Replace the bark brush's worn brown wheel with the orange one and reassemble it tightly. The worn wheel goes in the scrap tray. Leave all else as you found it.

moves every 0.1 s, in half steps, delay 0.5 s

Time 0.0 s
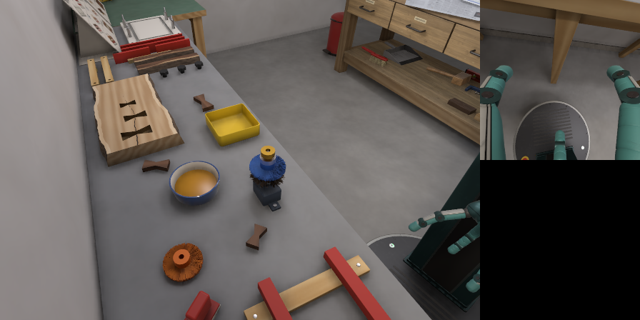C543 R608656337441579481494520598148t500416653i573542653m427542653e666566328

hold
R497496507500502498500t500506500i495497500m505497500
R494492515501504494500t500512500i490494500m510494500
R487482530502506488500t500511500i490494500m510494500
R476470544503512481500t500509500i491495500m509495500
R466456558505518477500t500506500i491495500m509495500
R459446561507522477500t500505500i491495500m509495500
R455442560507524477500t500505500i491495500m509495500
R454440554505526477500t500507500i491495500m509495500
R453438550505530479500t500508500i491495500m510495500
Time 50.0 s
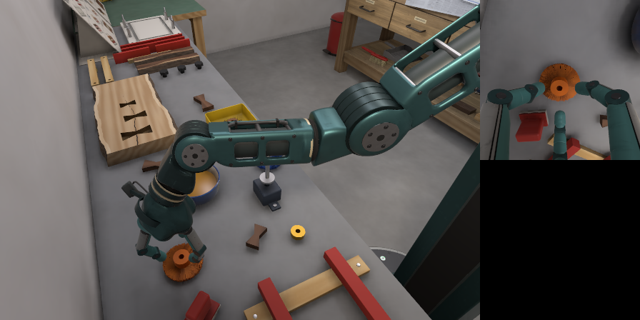C543 R464631329500600500589500545053t500465653i530517653m470517653e545569344

R500508500
hold
R500500500t500499500
Rt500504500i498499500m503498500
Rt500506500i496497500m505497500
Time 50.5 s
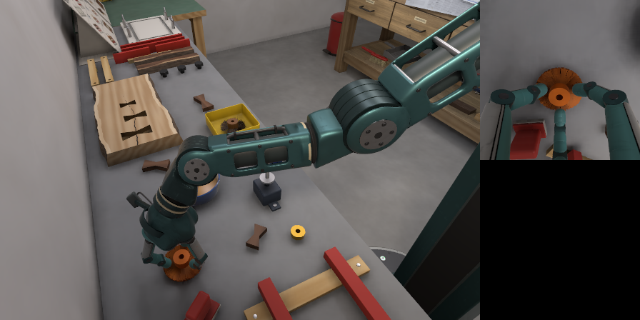C543 R464639329500600500589500545041t500471652i525514651m476514652e544567344

hold
Rt500506500i496497500m505497500
Rt500506500i495497500m505497500
Rt500506500m505497500
Ri495497500m505497500
Rt500505498i495497498m506497498
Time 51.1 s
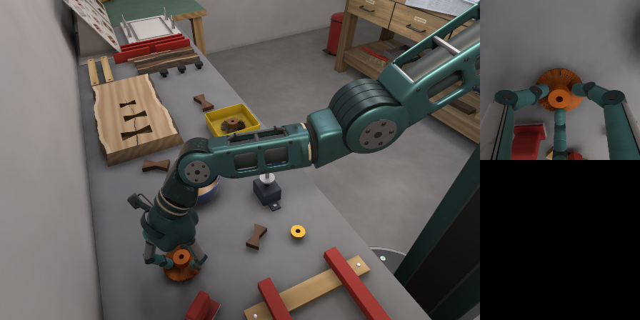C543 R464639329500600500589500545039t500473653i525514653m476514653e544567344

Rt500511495i487492494m513492493
Rt500517491i480488488m520488488
Rt500517491i479488488m521488487
Rm520489488
Ri481489489
Rm519489489
hold
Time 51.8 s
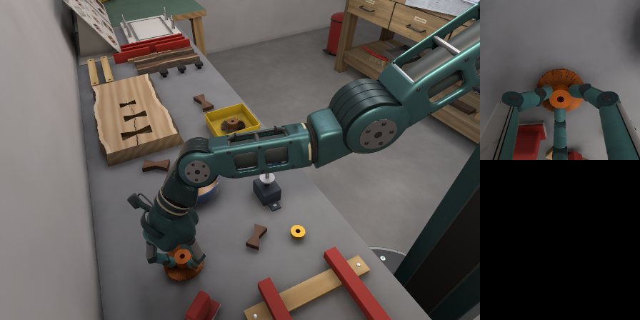C543 R464639329500600500589500545028t500479653i521512653m481511653e544567344

hold
R500490500e499488498
R500474500e499472498
R500458500e499460498
R500448500e502460499
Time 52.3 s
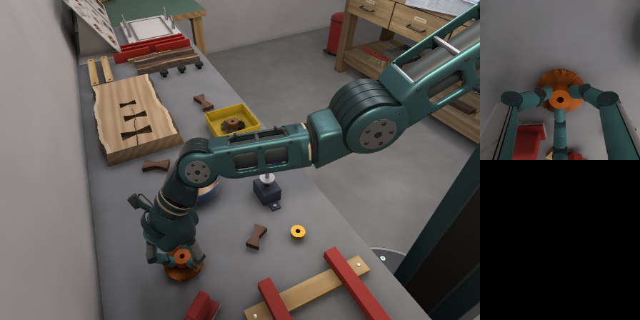C543 R464639329500600500589500545026t500479652i520511652m482511652e544567344

R500448500e504462498
R500454500e502462499
R502462499e502460499
R500462500e500458500
R500466500e499458498
R500476500e497462499
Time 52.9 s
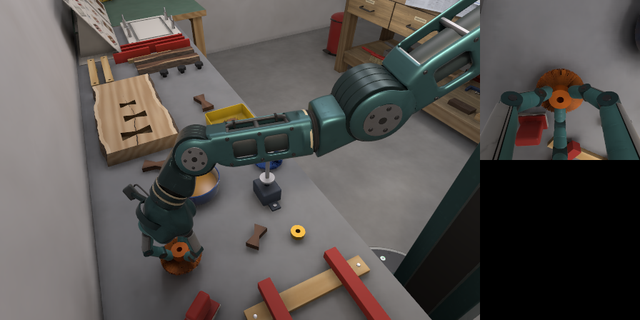C543 R464631329500600500589500545026t500479652i520511652m482511652e544560344

Re497480499
hold
hold
hold
hold
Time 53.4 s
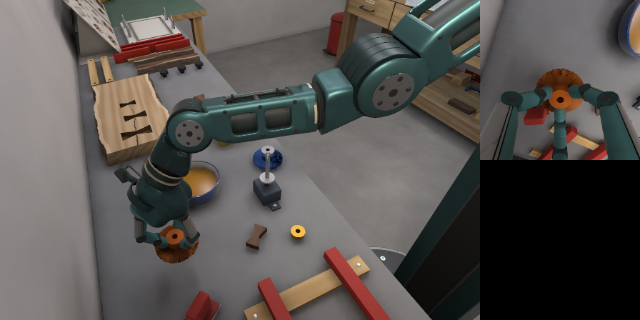C543 R464620329500600500589500545026t500479652i520511652m482511652e544549344

R508490507500502504500
R515480515500502509500
R528472526499504514500
R537466534498506517500i482488490m519488489
R552462545499510519500i482488490m519488489
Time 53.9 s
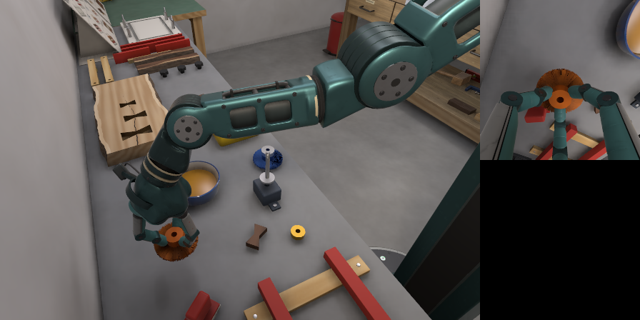C543 R464619329500600500589500545026t500479652i520511652m482511652e544547344

R562454555499512519500i482488489m519488489
R569452565499512514500i482488489m519488489
R572454570499512507500i482488489m519488489
R573456572500512500500i482488490m519488489
R571460571501514497500i482488490m519488489
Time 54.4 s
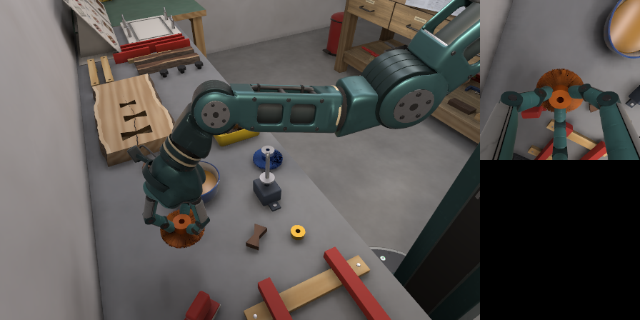C543 R470612335488599499590511541026t500479652i520511652m482511652e561563348

R571464571501514493500i482488490m519488489
R573470572501514486500i482488490m519488489
R571484571500514479500i482488490m519488489
R563506566497512474500i482487490m519488489
R549522553496508475500i482487490m519488489
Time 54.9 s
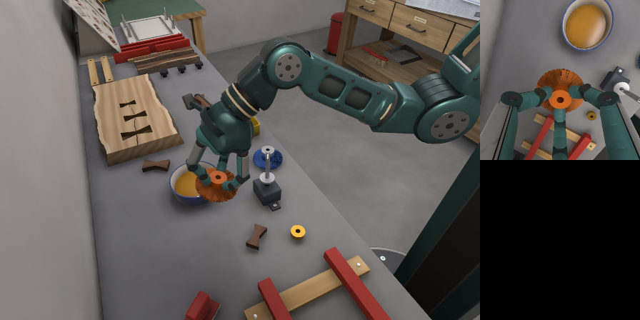C543 R487601351479598500593520532026t500479652i520511652m482511652e577571353

R529526532498506483500i482487490m519488489
R512520514i482487490m518487489
R504510503i482487490m518487489
R502502499502500499500i482487490m518487489
Ri482487490m518487489
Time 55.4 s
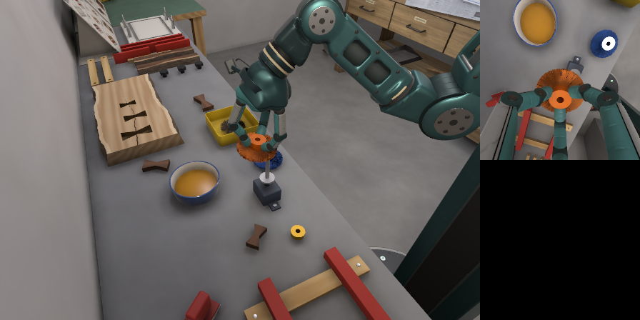C543 R506596369492600501598507520026t500479652i520511652m482511652e583573358

Ri482487490m518487489
R498502501i482487490m518487489
R496506500i482487490m518487489
R497510499i482487490m518487489
R497512499i482487490m518487489
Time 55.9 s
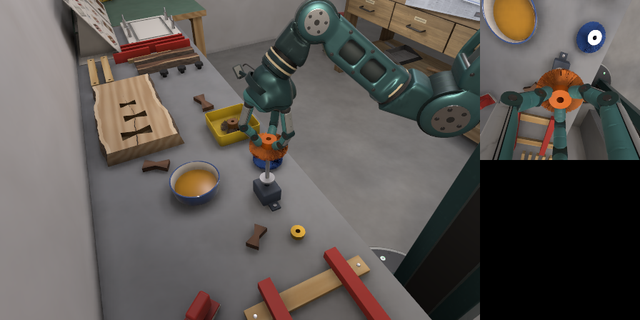C543 R511600373500600500599500517026t500479652i520511652m482511652e584573359

R500514500i482487490m518487489
R500518500i482487490m518487489
R500522500i482487490m518487489
R500524500i482487490m518487489
R500518500i482487490m518487489
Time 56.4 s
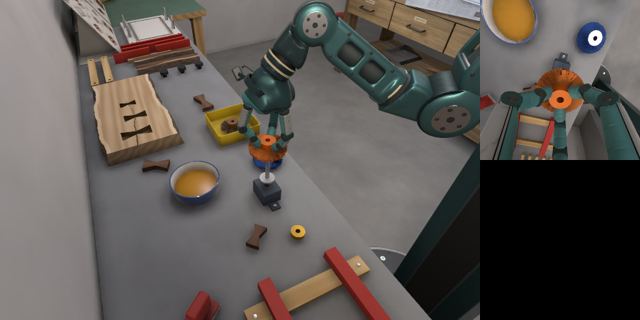C543 R510601373500600500599500517026t500479652i520511652m482511652e584573359

Ri483487490m518487489
R500502500i483487490m518487489
Ri483487490m518487489
Ri483487490m518487489
R500504500i483487490m518487489
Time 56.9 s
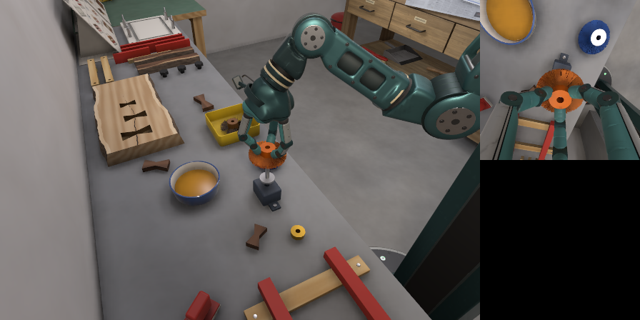C543 R510607373500600500598500517026t500479652i520511652m482511652e586574358

R500514500i483487490m518487489
R500528500i483487490m518487489
R500544500i483486490m518487489
R500550500i483486490m518487489
R500544500i483486490m518487489
R500534500i483486490m518487489
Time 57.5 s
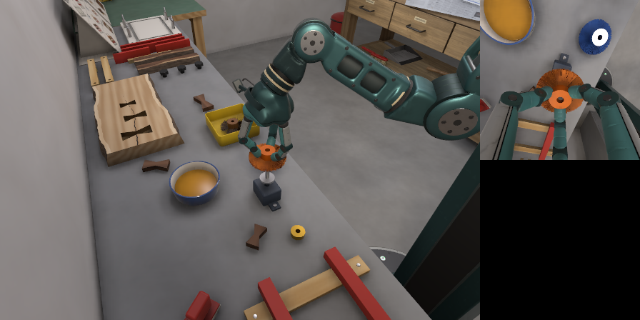C543 R510608373500600500599500517026t500479652i520511652m482511652e587574358

R500524500i483486490m518487489
R500514500i483486490m518486489
Ri483486490m518486489
Ri483486490m518486489
Ri483486490m518486489
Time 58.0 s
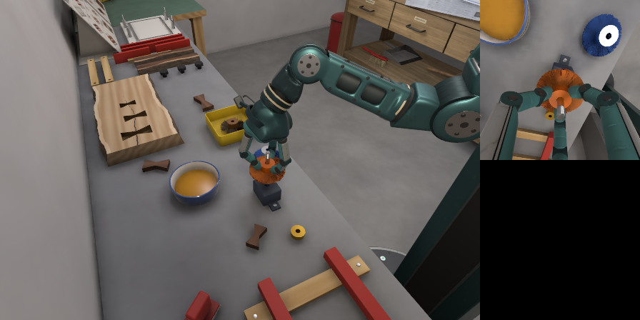C543 R510620373500600500599500517026t500479652i520511652m482511652e590575357

Ri483486490m518486489
Rt500509496i490492495m510492494
Rt500501500i499499500m501499500
Rt500499500i501500500m499500500
Rt500499500i501501500m499501500
Rt500498499i501501499m499501499
Rt500498499i502501499m498501499
Rt500492500i507504500m493504500
Rt500492500m493504500
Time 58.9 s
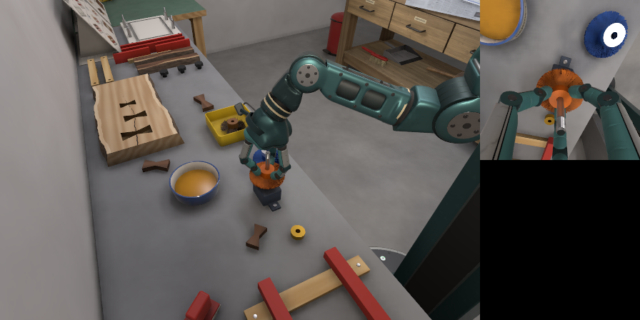C543 R510622373500600500599500517029t500478653i521512652m481511653e590575357

hold
Ri501501500
hold
hold
R500488500t500496500i503502500m496502500
R500476500
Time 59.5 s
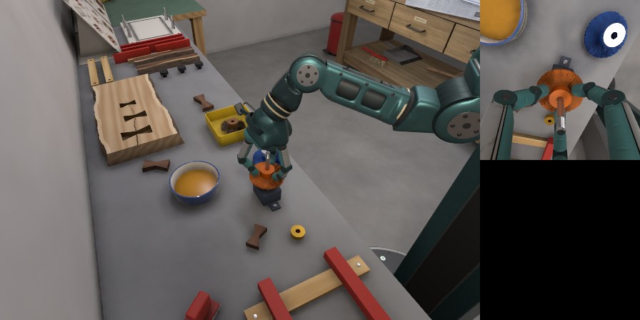C543 R510622373500600500599500517045t500469652i527516652m474515652e590575357

R500458500
R500446500
R500438500
R499438503
R501442515501500502500
R504448532501500506500
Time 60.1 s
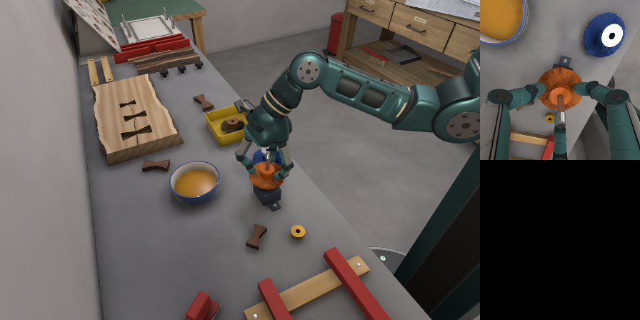C543 R510619373500600500599500517054t500465652i530518652m469518652e589575357

R506466561503500510500
R507486583503500510500
R507526583503500505500
R505562572
R506582561501500497500
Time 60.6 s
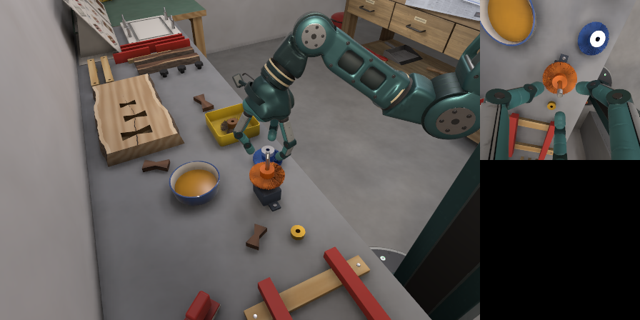C543 R510604375499600501599501517055t500464652i531518652m469518652e586574359

R504586553499500494500
R503582544498500492500
R504572537498500492500
R503552526497500495500
R501532515
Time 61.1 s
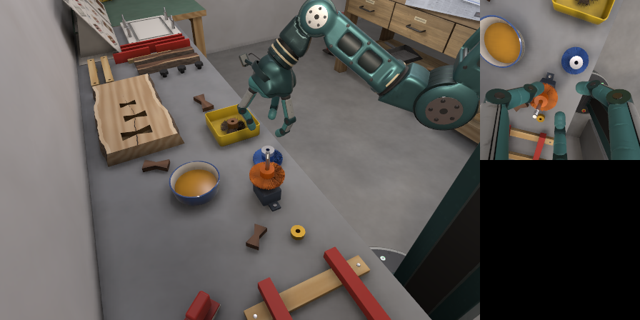C543 R512608395493600503598506517055t500464652i531518652m469518652e587573365

R500514504500500500500
hold
hold
hold
R500512500
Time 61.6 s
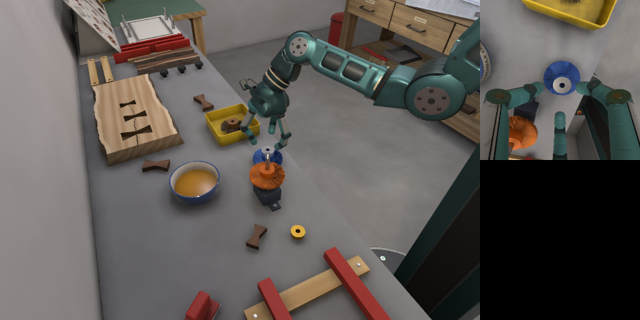C543 R513627405500600500598500517055t500464652i531518652m469518652e584572370

R500526500t500503499i495497499m505497499
R503540501t500502500i499499500m501499500
R503546501t500503499i496498499m504498499
R502538499t500509498i489494497m510494497
R502524499t500501500i499499500m501499500
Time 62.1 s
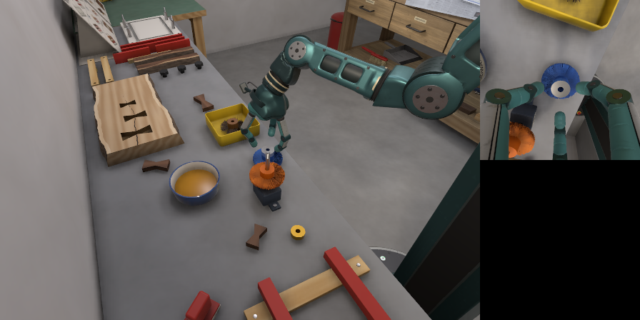C543 R513628405500600500598500517055t500464652i531518652m469518652e584572369

R502512499t500505499i493496498m507496498
R500504500t500496502i506503502m495503502
hold
Rt500499501i501501502m498501502
Rt500504501i497498501m502499501
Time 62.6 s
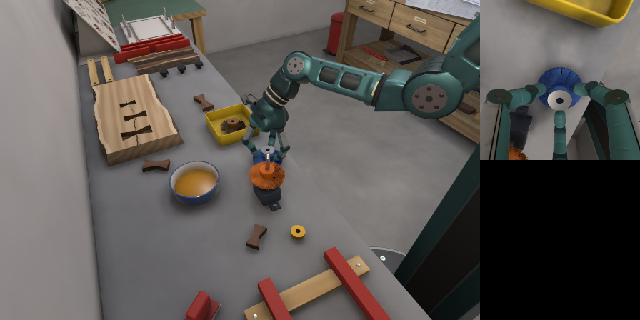C543 R513637405500600500598500517045t500468651i526515651m473515651e584571370

Rt500505500i496498500
Rt500505500i496497500m504498500
Rt500506500i496497500m504497500
Rt500505500i496498500m504497500
Rt500505500i496497500m504498500
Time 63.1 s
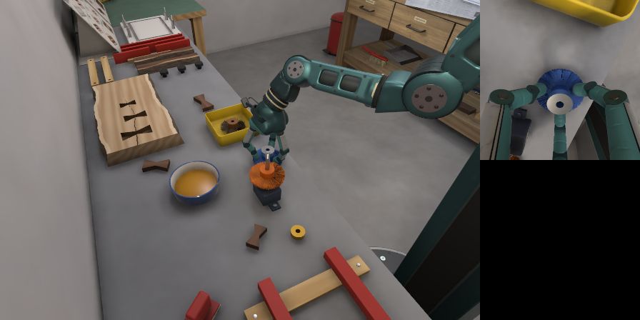C543 R513639405500600500598500517046t500468652i527516652m473516652e584571370

Rt500501500i499500500m504497500
Rm502499500
Rt500507497i492495496m508496496
Rt500512495i485491493m513492493
Ri486492494m512493494
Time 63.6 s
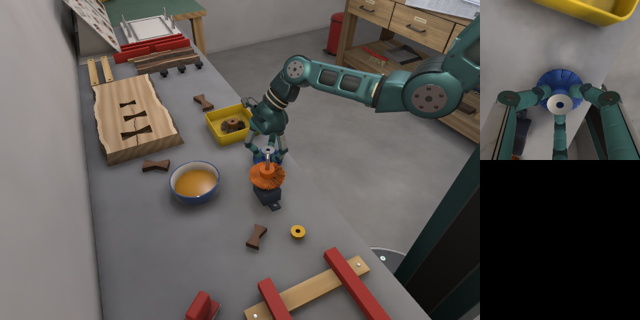C543 R513639405500600500598500517032t500476653i521512653m478513653e584571370

Rt500512495i485491493m514492493
Ri486492493
hold
hold
R500488500
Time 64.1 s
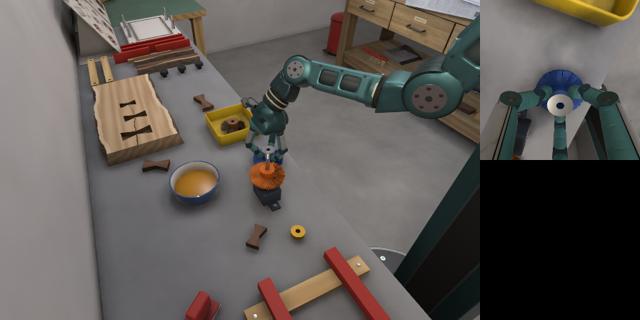C543 R513639405500600500598500517027t500478652i519511652m481511652e584571370

R500476500
R500458500
R500444496
R499428485t500513495i484491492m516491492
R497420474t500514493i482489490m518490490
R496414463t500516493i480488489m520489489
